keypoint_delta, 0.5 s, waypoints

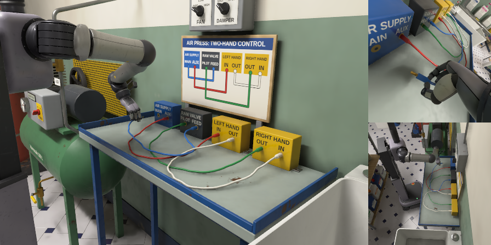R -209 345 1223, 7 96 27, 62 17 -76, 0, tips 14 29 90, 16 46 91, 6 38 53, -8 36 47. Base. Camera 386, 0 27 96, 100 -1 0

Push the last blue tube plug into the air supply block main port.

R529506539501501493489501497t501505498i501496498m500500500r500500501 B500500500
